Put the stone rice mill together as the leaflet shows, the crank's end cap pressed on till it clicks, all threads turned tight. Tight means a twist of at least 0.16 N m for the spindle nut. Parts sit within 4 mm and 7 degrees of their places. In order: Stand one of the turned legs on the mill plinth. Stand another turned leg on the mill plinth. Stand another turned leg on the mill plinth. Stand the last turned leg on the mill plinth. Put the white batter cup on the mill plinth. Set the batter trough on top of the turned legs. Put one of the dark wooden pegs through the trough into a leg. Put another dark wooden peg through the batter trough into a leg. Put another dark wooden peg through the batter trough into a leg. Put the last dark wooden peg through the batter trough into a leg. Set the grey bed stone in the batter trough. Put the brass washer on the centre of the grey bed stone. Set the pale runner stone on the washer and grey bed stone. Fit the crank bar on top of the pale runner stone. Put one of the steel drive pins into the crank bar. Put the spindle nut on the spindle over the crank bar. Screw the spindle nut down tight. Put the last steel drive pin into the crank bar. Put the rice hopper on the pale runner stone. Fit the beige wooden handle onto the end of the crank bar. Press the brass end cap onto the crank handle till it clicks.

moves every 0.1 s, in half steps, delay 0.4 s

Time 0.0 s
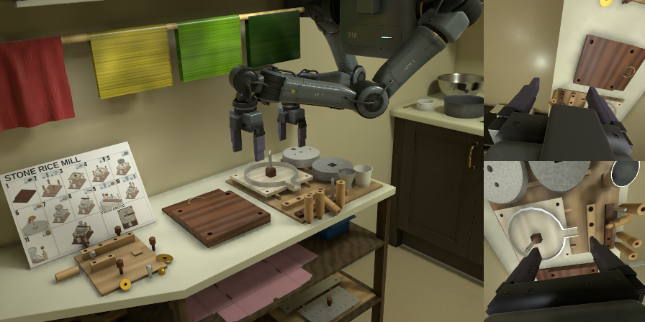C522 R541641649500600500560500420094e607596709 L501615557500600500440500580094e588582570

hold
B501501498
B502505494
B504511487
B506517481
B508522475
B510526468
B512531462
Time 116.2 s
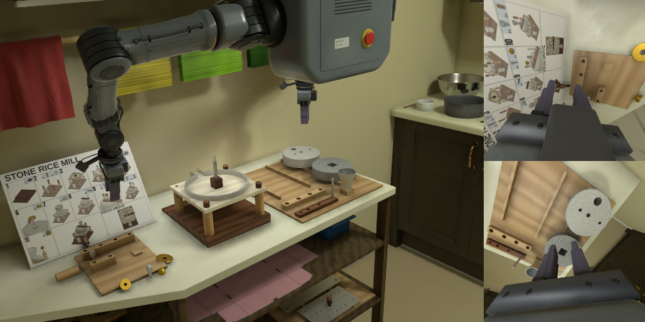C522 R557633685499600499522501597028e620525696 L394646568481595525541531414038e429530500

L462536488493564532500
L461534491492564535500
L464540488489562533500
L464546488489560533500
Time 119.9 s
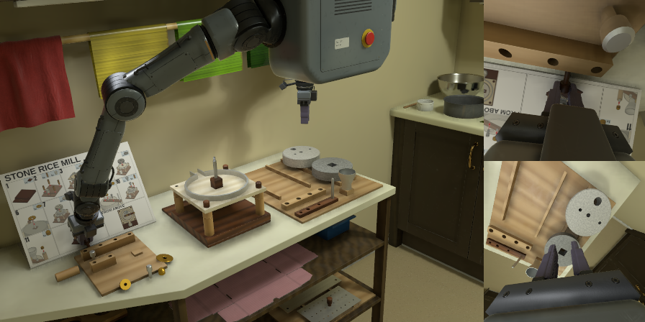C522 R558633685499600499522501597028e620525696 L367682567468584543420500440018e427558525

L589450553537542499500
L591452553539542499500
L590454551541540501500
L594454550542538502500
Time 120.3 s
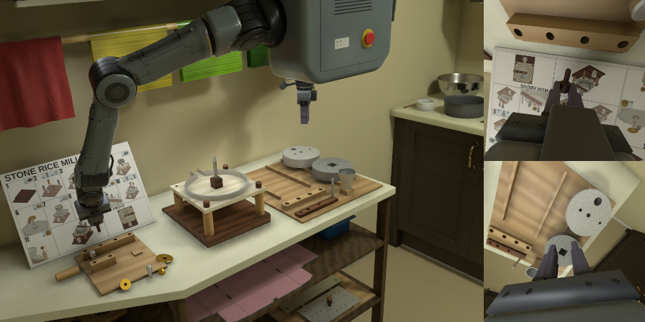C522 R557633685499600499522501597028e620525696 L378668574479577561410509457018e426548516

L594454550544536502500
L592454550544534502500
L594454548546532503500
L591456546547530505500e520564532
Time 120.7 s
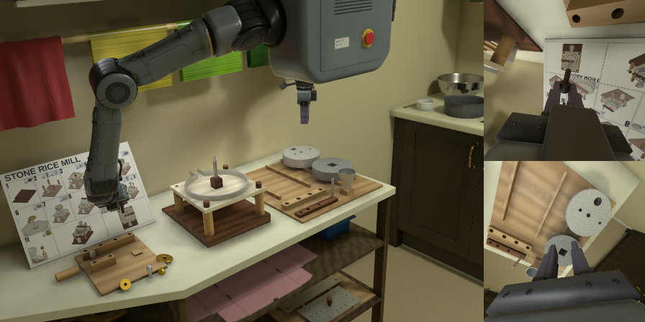C522 R557633685499600499522501597028e620525696 L398658585501556583402516490018e427549514

L593464544544526504500e526566531
L588474543538522503500e533562517
L567496531523514501500e531548509
L542514521510506500500
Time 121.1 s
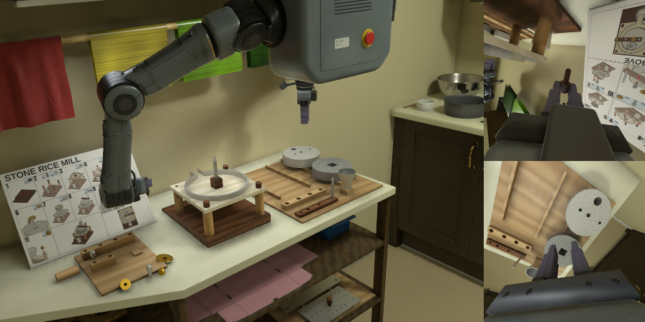C522 R557633685499600499522501597028e620525696 L418647596523527594403512520018e429558517

L521512509
hold
hold
hold
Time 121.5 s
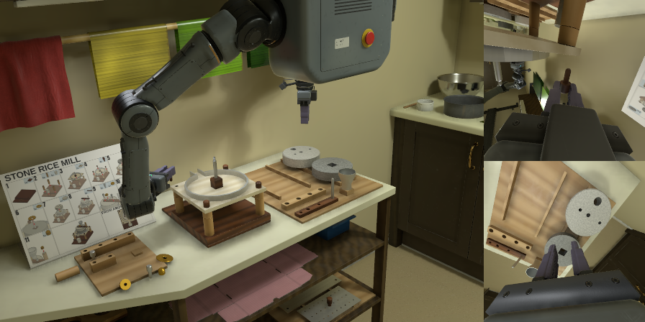C522 R558633685499600499522501597028e620525696 L436642605537503593407502537018e435570521

hold
hold
hold
L500510500499500502500
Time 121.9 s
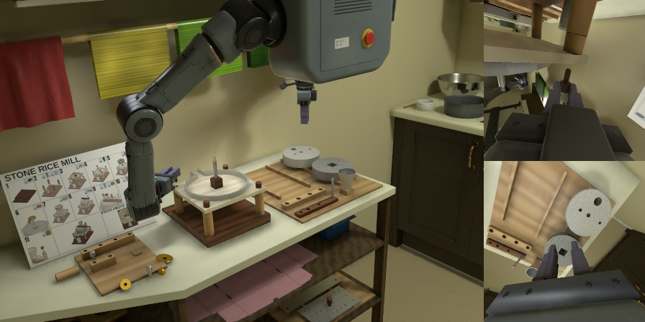C522 R557633685499600499522501598028e620525696 L438644606538501592408501538018e436572522

L500520498
L501522498498500500500
L502522500
L498528500
L500534502
L502528501e530532503
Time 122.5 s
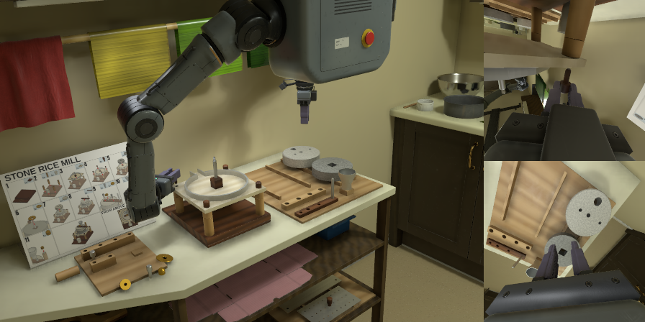C522 R557633685499600499522501597028e620525696 L438646606538502592408500538018e438574523

L500518500e520518497
L500510498
hold
hold
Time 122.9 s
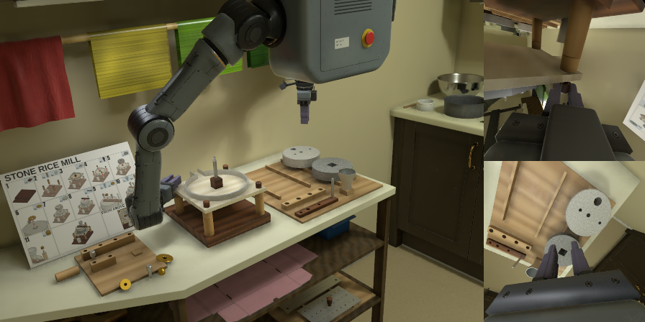C522 R557633685499600499522501597028e620525696 L438652606538503592408501538018e443581525

L500504500498500500510
L500504500498500500508
hold
hold
hold
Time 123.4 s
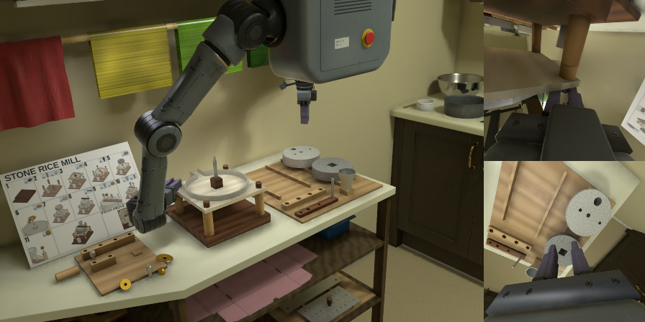C522 R557633685499600499522501598028e620525696 L438654606538502592408500538018e446584525

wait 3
L500478500500500500500
L500452500
L496426499
L500410498
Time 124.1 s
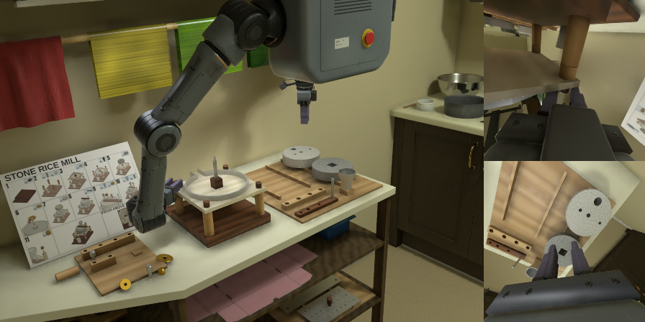C522 R557633685499600499522501597028e620525696 L438654606538503592408500538027e446583525

L500402498
L500400498
L501402498
L502408500
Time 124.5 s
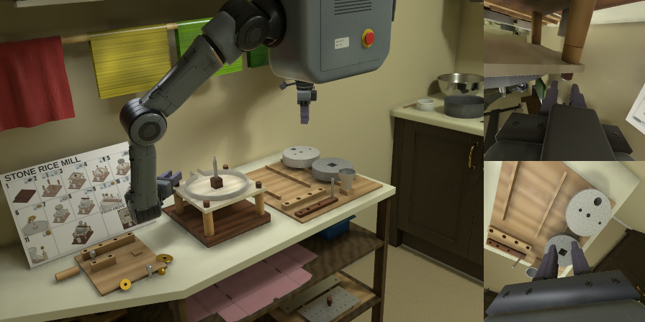C522 R557633685499600499522501597028e620525696 L438645606538503592407500538026e436572521

L500426500
L500448500
L500472500
hold
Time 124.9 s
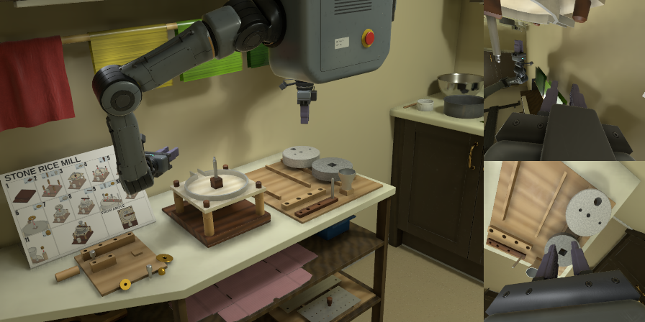C522 R557633685499600499522501597028e620525696 L438623606538503593407500538026e428550512

hold
hold
B499498500
B497490500
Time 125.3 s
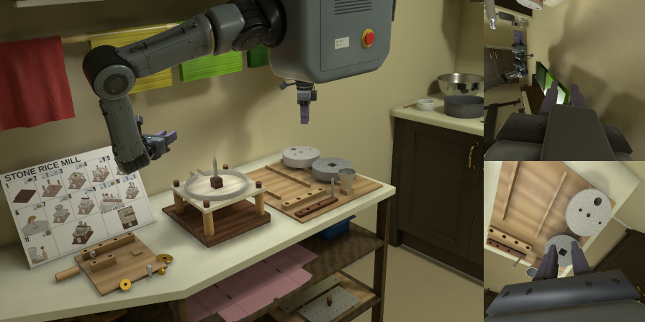C522 R557633685499600499522501597028e620525696 L438611606538503593407500538026e428540505

B493479500
B489469500
B486460500
B484452500
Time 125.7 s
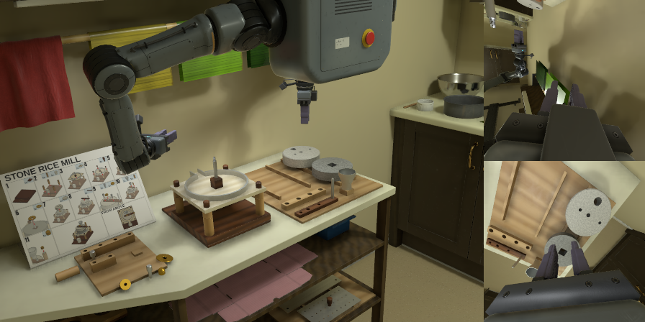C522 R558633685499600499522501598028e620525696 L439611606538503592408500538026e428540505

B482445500
B481442500
B480440500
L500500500 B480440500
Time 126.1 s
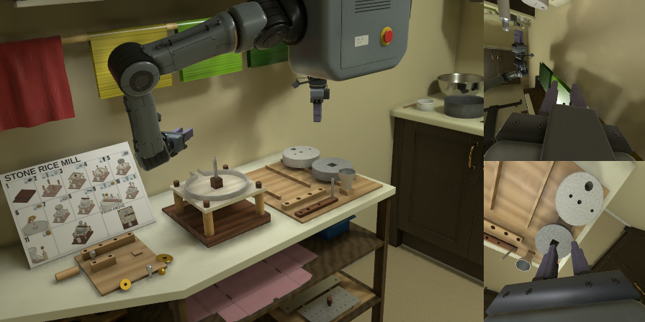C522 R573633690499600499522501597028e633525699 L454611610538503592408500538026e441540509

B480442500
B482446500
B484452500
B486459499
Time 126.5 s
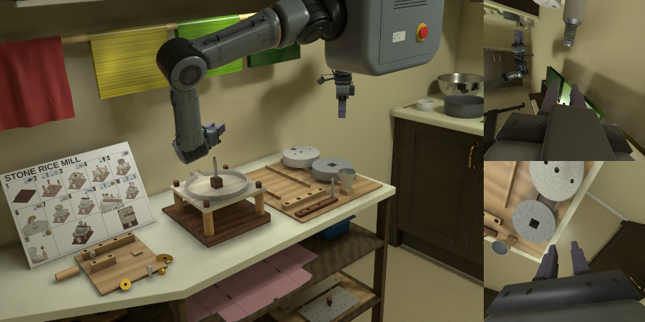C522 R600633698499600499522501597028e659525707 L481611619538503592408500538026e467540517

B489468499
B493478500
B497489501
hold
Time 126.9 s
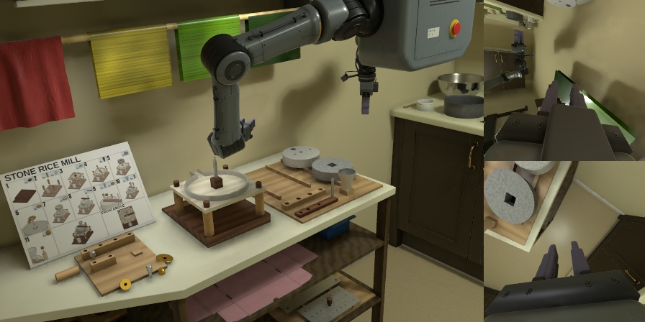C522 R624633705499600499522501597028e683525715 L505611626538503592408501538026e492540524

hold
hold
hold
hold
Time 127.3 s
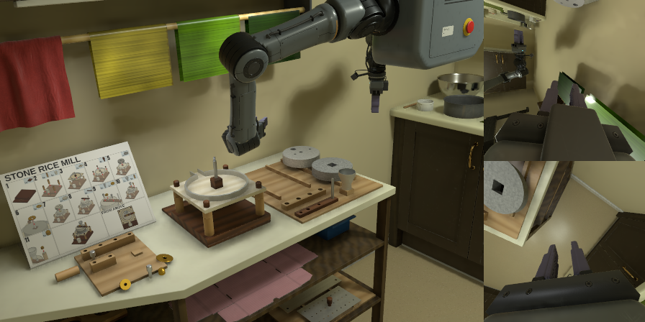C522 R632633708499600499522501597028e694525718 L513611629538503592408500538026e502540528

hold
R500504500 L500504500
R500518500e500518500 L500518500e500518500
R500534500e500534500 L500534500e500534500
R501546498e500544500 L502544500e500544502
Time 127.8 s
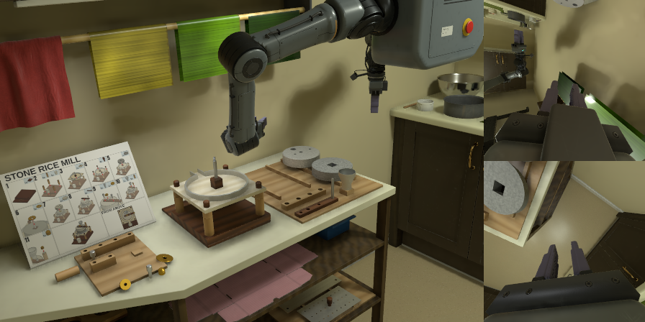C522 R632633708499600499522501597028e694525718 L512611628538503592408500538026e502540528

R500544500e498542500 L500544500e499544504
R500544500e498542500 L500546500e499544504
R499540502e500540500 L498540500e500540500
R500534500e502536500 L500534500e501534496
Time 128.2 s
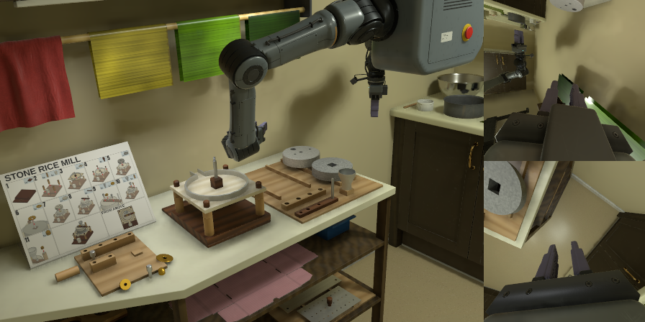C522 R632639708499600499522501597028e694529718 L513617628538503592408500538026e502545528

R500522500e504528499 L500522500e502526491
hold
hold
hold
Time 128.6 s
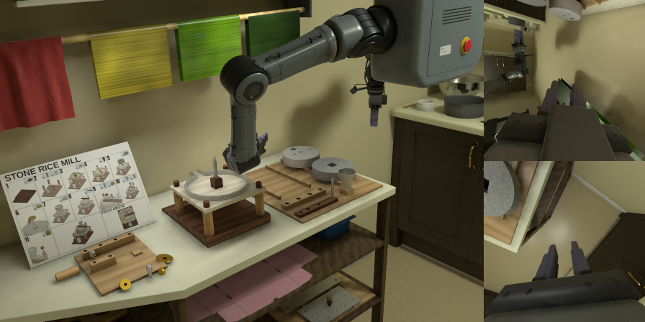C522 R632648708499600499522501597028e694538718 L513626628538503592408500538026e502554529

hold
L500502500
R495498497500508500540 L505498505495500495540
R486492491498526500540 L520492514482498486540
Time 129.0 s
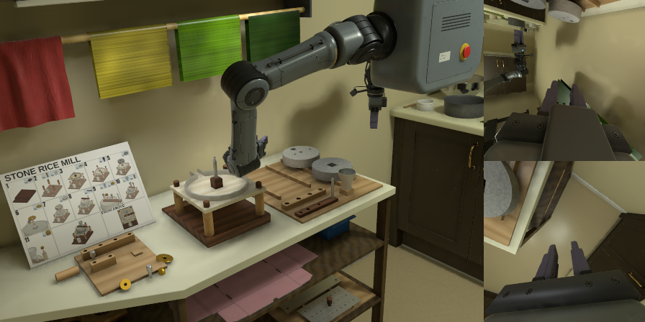C522 R632650708499600500522501597028e694542718 L513628628538503592408500538026e502557527

R475490483498544500540 L532490523469498474540
R470494478498558500540 L541504525455496465540
R465500475497568503540 L543518527445492460540
R465508475497572503534 L545524524444486456538
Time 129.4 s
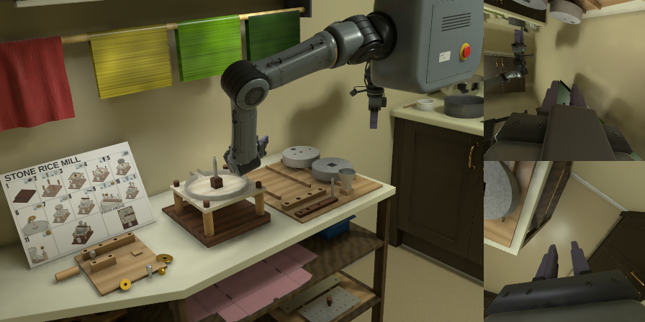C522 R631650707499600499528501596028e694542718 L514628629538505592408505538026e502557527

R468512477496572501500e470514503 L543526525445482458500
R468514477494572501500 L541528525443480460500
R466514477494572501500 L541528525444476462500
R468516477494572499500 L540530523446472463500
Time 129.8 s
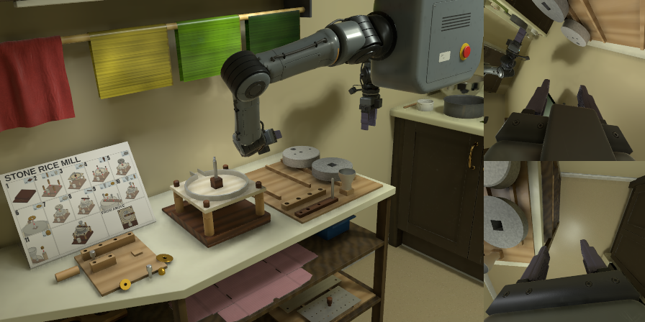C522 R624649702497600498568504573068e690544719 L523629635538526589413542525064e503551524

R468516477494572499500 L540530521446468463500
R468516477494570499500 L540528523447464467500e480514554
R470516478494570499500 L540530521448460471500
R470518478494572499500e474522496 L538530522448458473500
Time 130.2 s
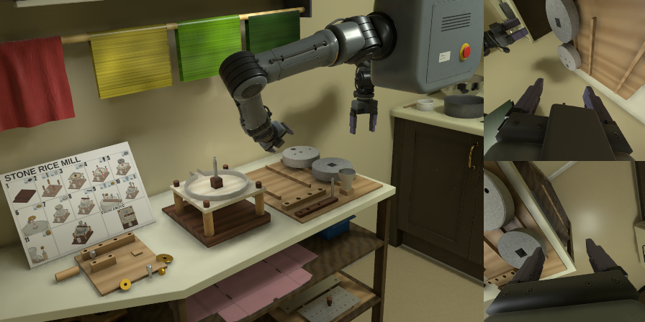C522 R617652697495600496596506526080e684549719 L532636641535551578430570486080e502551526

R470520478494572499500 L540530521449456475500
R470524478491570498500 L538528522450452479500
R473528480491564498500 L540528519450448481500
R475532483496550499500 L538528520453446484500
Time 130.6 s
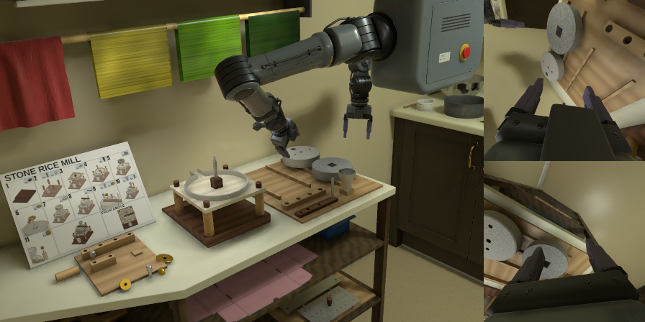C522 R610656692493600494596505471080e678555718 L541643646530572563459569441080e498555538

R480530486498532499500 L538530520454446488500e511520625
R490516492498514500500 L538532520455444492500e520518629
L536532520456442496500
R502500501500500500500 L537538518457440500500
